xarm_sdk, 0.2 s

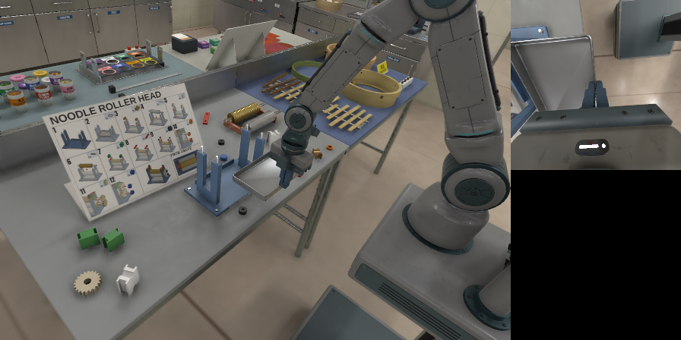R 441 102 137, 0 0 -100, -100 0 0, 2. Base. Camera 130 714 717, 44 -64 -63, -76 -64 12
arm.set_servo_cartesian([440.7, 101.5, 137.1, -180.0, 0.3, -90.0])
arm.set_gripper_position(17)
base.move(0.0, 0.0, 0.0)

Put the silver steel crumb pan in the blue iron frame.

arm.set_servo_cartesian([443.5, 101.2, 90.5, -179.5, 0.1, -90.5])
arm.set_gripper_position(0)
